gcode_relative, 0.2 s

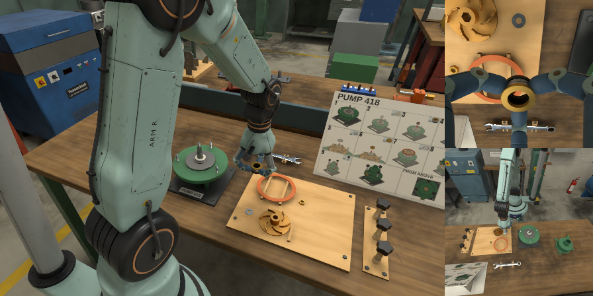R 352 -98 131, 1 -1 -100, 48 88 -1, 26, tips 0 -22 132, 18 10 132, -18 11 132. Base. Camera -199 -261 653, 71 35 -61, 43 -90 -2

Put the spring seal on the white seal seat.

G91 G1 X4.6 Y50.4 Z19.1 A0.0 B0.0 C0.0 S11.5
